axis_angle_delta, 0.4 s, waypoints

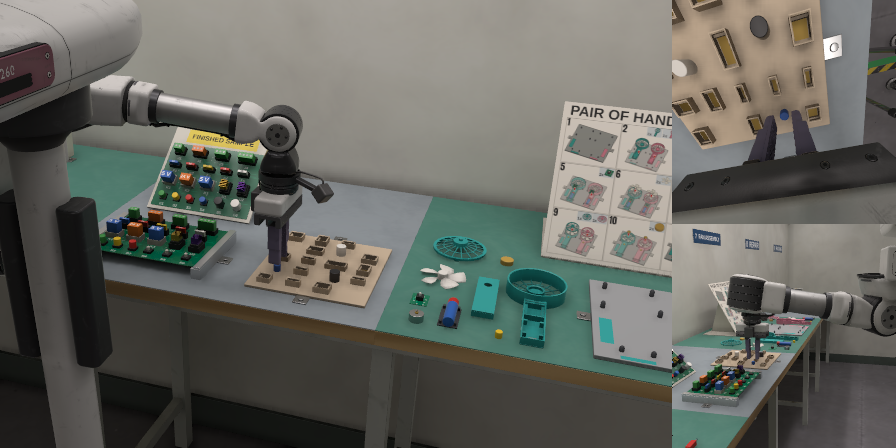R 660 -208 840, 0 0 -100, -100 4 0, 22. Camera -449 -550 1427, 89 19 -41, 23 -97 5

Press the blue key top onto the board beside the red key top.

position: 0.0 0.0 -1.7; rotation: -0.04 0.99 0.14 0.1
